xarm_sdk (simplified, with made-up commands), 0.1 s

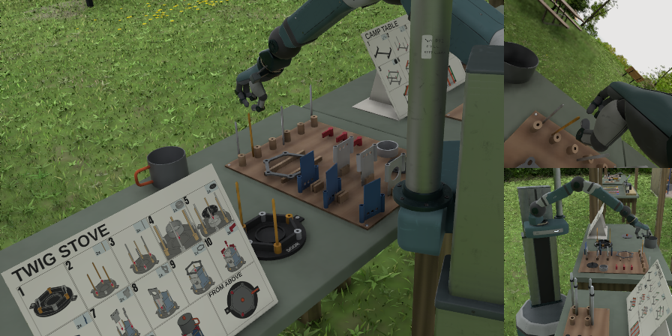R 389 663 132, 4 8 -100, 46 88 9, 5, tips 18 32 106, 18 62 108, 6 43 74. Base. Camera -865 66 737, 78 38 -49, 39 -92 -10
arm.set_servo_cartesian([388.6, 662.9, 132.3, 174.7, -0.1, 152.3])
arm.set_gripper_position(48)
arm.move_thumb(17.6, 32.1, 106.4)
arm.move_index(17.8, 62.2, 108.1)
arm.move_middle(5.9, 42.9, 73.7)
base.move(0.0, 0.0, 0.0)

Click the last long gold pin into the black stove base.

arm.set_servo_cartesian([392.0, 663.8, 132.4, 174.4, 0.0, 152.4])
arm.set_gripper_position(50)
arm.move_thumb(17.6, 31.5, 106.2)
arm.move_index(17.4, 61.8, 108.0)
arm.move_middle(5.8, 43.1, 74.1)
base.move(0.1, 0.0, 0.0)
